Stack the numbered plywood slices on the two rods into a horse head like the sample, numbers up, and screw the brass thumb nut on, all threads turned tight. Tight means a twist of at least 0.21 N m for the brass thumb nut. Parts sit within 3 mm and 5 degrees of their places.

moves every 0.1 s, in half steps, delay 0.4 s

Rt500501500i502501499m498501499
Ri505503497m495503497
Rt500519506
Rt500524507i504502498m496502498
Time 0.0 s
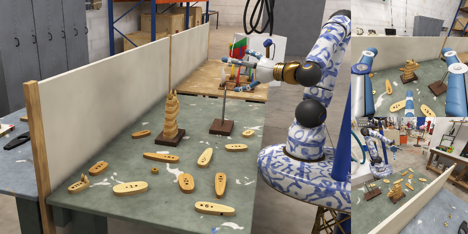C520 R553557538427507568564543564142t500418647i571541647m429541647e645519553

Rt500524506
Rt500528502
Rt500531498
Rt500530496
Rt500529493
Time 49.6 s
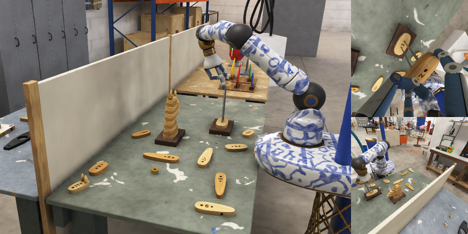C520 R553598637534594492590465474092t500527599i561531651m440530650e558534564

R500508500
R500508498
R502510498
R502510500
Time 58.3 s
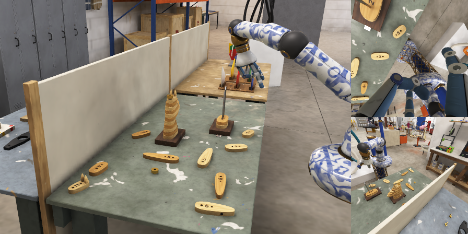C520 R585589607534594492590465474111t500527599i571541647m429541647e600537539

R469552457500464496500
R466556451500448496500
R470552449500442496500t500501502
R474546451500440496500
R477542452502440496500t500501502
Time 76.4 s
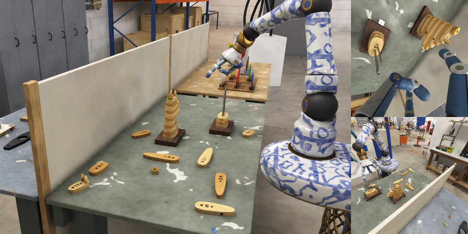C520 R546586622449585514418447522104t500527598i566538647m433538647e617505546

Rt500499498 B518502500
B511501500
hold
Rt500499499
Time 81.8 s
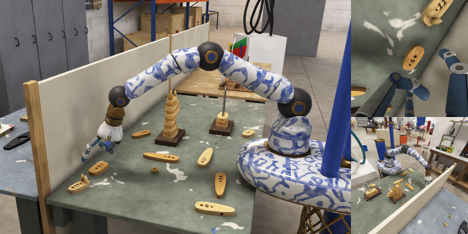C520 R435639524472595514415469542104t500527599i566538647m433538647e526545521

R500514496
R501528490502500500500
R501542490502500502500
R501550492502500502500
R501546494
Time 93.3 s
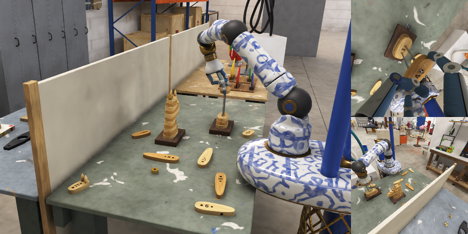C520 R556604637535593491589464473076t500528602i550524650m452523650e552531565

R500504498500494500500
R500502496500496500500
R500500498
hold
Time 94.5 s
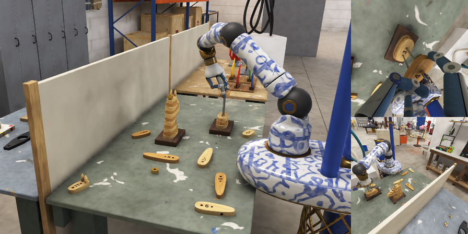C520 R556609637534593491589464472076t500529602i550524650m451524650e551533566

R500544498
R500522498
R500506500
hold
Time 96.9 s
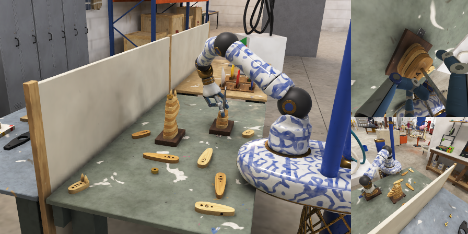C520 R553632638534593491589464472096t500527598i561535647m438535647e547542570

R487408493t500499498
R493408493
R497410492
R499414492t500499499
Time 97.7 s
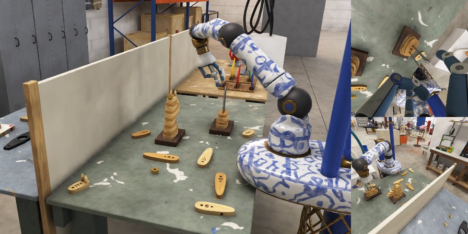C520 R546597637534594491589465472096t500527598i561535647m438535647e551533566

hold
Rt500501502
B499500500
Rt500500502 B492498500
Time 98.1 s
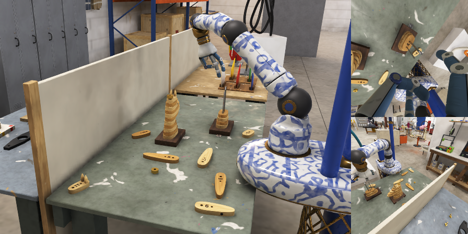C520 R546585636534593491589465472096t500527597i561535647m438535647e553531565

B478496500
Rt500499498 B463493500
Rt500499497 B452491500
B447489500
B447489500
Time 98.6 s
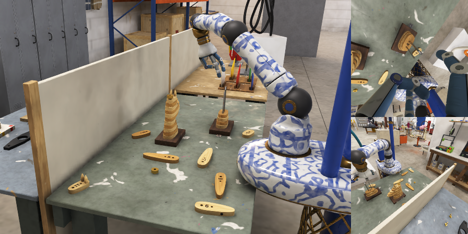C520 R547585636535593491589464472097t500528600i561535647m438535647e554531566

B451490500
B459492500
R498500498 B472495500
Rt500500501 B489498500
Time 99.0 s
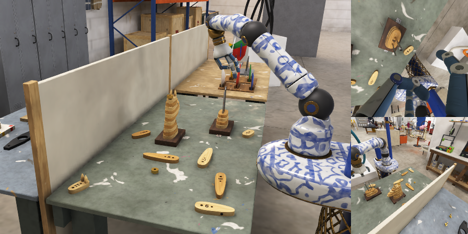C520 R564585634535593491589464472096t500527598i561535647m438535647e574531564

Rt500501501
Rt500501502
hold
Rt500501502
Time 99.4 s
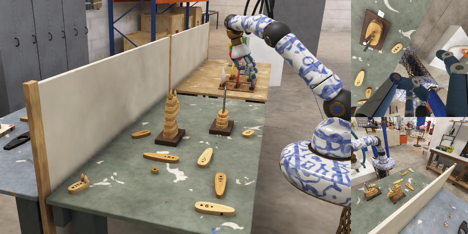C520 R586585632534594491589465472096t500526597i561535647m438535647e592531562

Rt500500501
Rt500499498
hold
hold
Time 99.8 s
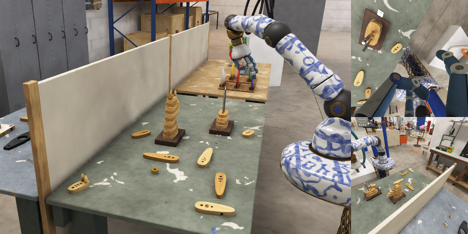C520 R585585632534593491589464472097t500527599i561535647m438535647e592531562

Rt500500499
R502500500500498500500
R518506502500490500500
R538516502500478500500
R552520498500460498500t500500501
R554520494500444498500
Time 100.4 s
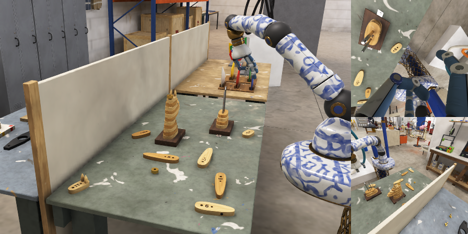C520 R585585632535593491589464472096t500527597i561535647m438535647e592531562

R551518490502438498500t500500502
R549518488502436498500
R546516483502438498500t500501502
R542514477502438498500t500501501
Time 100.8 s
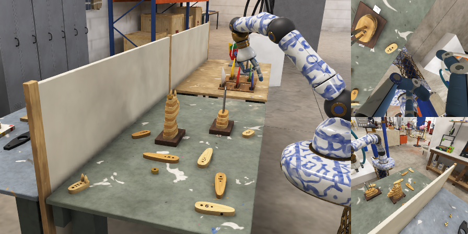C520 R593588633536593497592464488096t500527597i561535647m438535647e594526557

R528508465502438498500t500500498
R511504454502438498500t500499497
R499508454502440496500
R494516460502440498500
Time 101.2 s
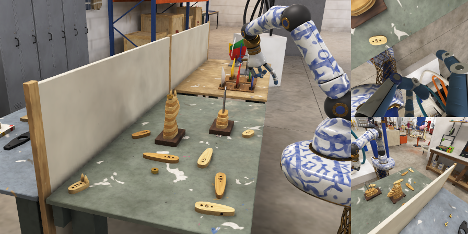C520 R604593631535593514587462531097t500527600i561535647m438535647e603514546

R492522469500438498500
R495526474500438498500
R496530478502440500500
R498532482502440500500t500500501
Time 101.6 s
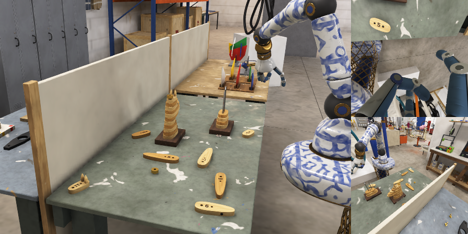C520 R607595622526592531562460567096t500527597i561535647m438535647e617504534

R498532486502438500500
R497534490500438502500t500501502
R497536492500442502500
R497536494502444502500t500501502
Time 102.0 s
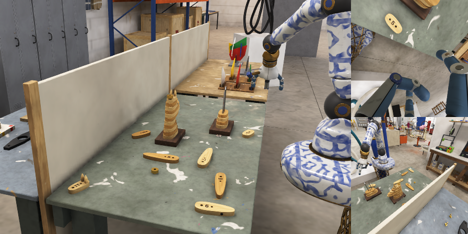C520 R605601617510591540523458588096t500527597i561535647m438535647e628501528

R496536496502444502500t500500501
R494536499502446500500t500499498
R492540501502446502500
R486548502502442504500
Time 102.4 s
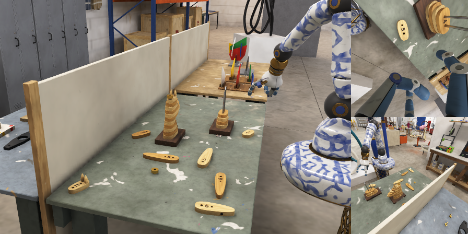C520 R604607614493591542487458590097t500527599i561535647m438535647e632501528

R480560500502444504500
R469576495502464504500
R465580492502486502500e509534581
R475566491
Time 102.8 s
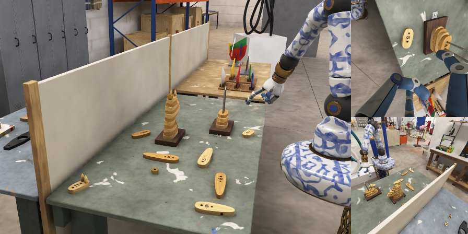C520 R602617613475590536449456574096t500527598i561535647m438535647e631502536

R487546493t500500501
R494526497
R496512498t500501501
Rt500501502
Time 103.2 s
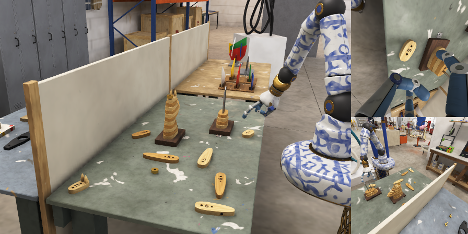C520 R596633613465589529431455557096t500527597i561535647m438535647e632508553

hold
R500500500
Rt500499498
Rt500499497
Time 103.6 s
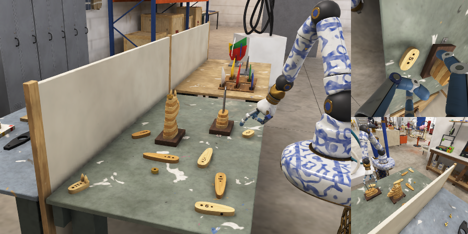C520 R594640611465589529431455557096t500527598i561535647m438535647e632512560

hold
hold
hold
R500526498
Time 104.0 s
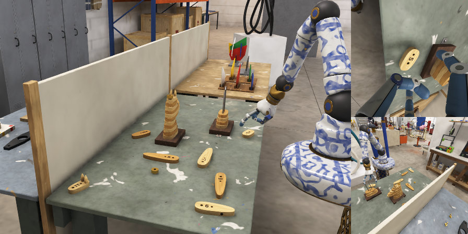C520 R594640611465589529431455556097t500528600i561535647m438535647e631512560

R502552498
R502558500t500500501
R504550502502500500500
R502532500t500501502
R500516500e472512505
R502506500t500501502e482506500
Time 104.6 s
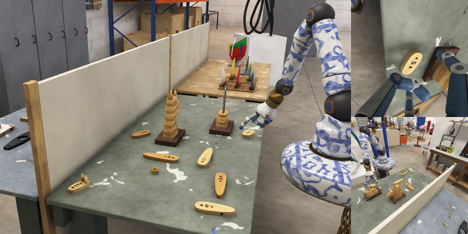C520 R594646611465589528431455557096t500527597i561535647m438535647e627515564

Rt500500501e494502501
R500500500t500499498
hold
hold
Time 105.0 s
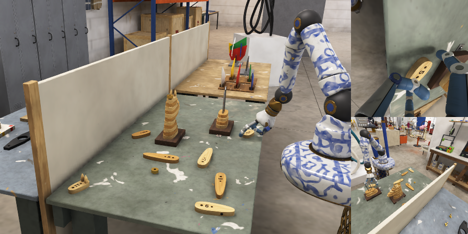C520 R595654611465589529431454556097t500528599i561535647m438535647e619520568

R500500500t500499499
hold
hold
Ri493497500m506497500
Rt500501501i484491503m516491503
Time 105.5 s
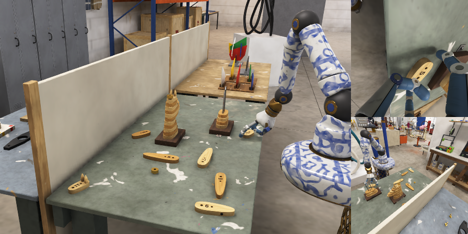C520 R595654611465589529431454556096t500527598i561535647m438535647e618521568

Ri484491502m516491502
Rt500501501i484491501m516491501
Rt500501502i484491500m516491500
Ri484491499m516491499
Rt500501502i483492498m517493498
Rt500500502i483495498m517495498
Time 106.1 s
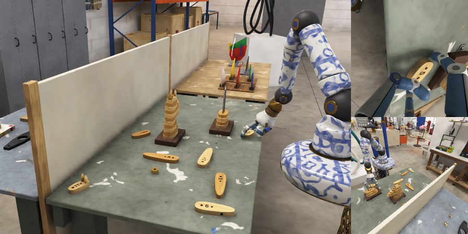C520 R595654611465589529431454556078t500527598i550529649m450529649e618521568

Rt500500503m517497499
R500502500500500498500t500500502i483498499
hold
hold
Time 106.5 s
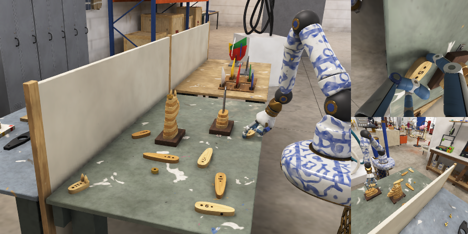C520 R595654611465589529431454556070t500528600i545522649m454522649e619521568

R498476502500498500500
R494450503500494500500
R491432507498488500500
R486424516498484500500
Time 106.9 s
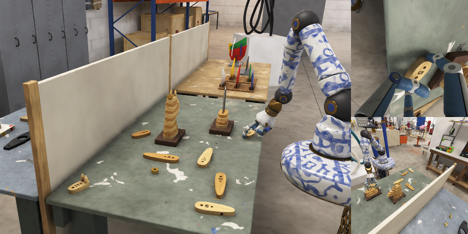C520 R595654611465589529431454556070t500528603i545522649m454522649e618521568

R483418524500482500500
R477412527500478500500
R473410527500476500500
R473414531498476500500
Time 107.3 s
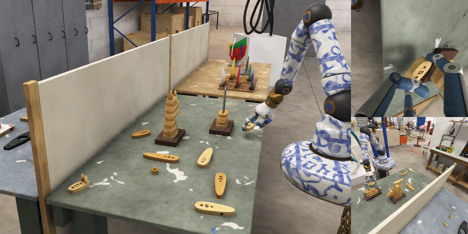C520 R593642612463589527428455552070t500528603i545522649m454522649e626515563

R472414537498476500500
R468416542500478500500
R463418542500484500500
R454422539500490500500
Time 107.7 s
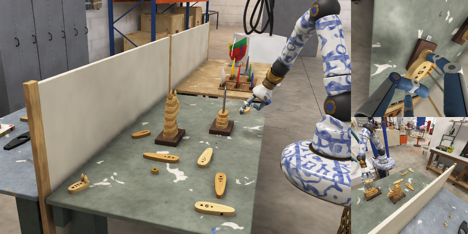C520 R588625618460589522421454541070t500528603i545522649m455522649e628508552

R446426538
R440434535
R447464528
R464500518
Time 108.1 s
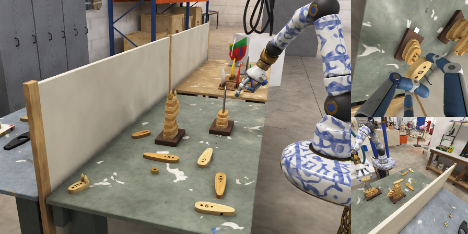C520 R580605627457589514415455528070t500528603i545522649m455522649e626508550

R483518508
R492512505
R498506502
R498502500
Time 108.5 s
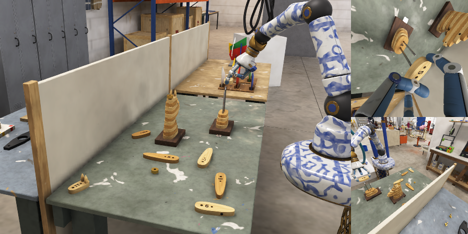C520 R568594634457589513415455527070t500528603i545522649m454522649e621510553

hold
hold
hold
hold
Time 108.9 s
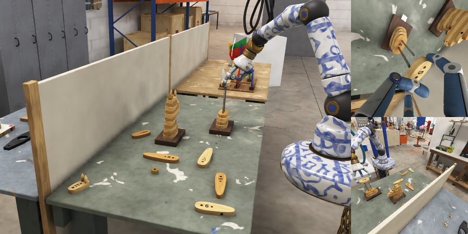C520 R567597635457589514415455527070t500528603i545522649m455522649e619511555

hold
hold
R502502502500500502500
R502506504500498504500
R502510502500498504500
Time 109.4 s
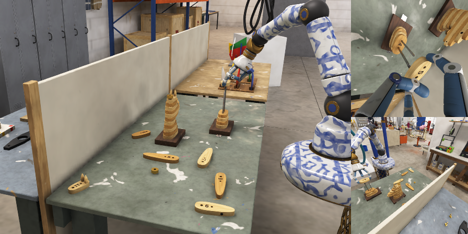C520 R567596635457589514415455527070t500528603i545522649m455522649e619511555

R500512500
R500510500
R500508500
R500508500
R500508500
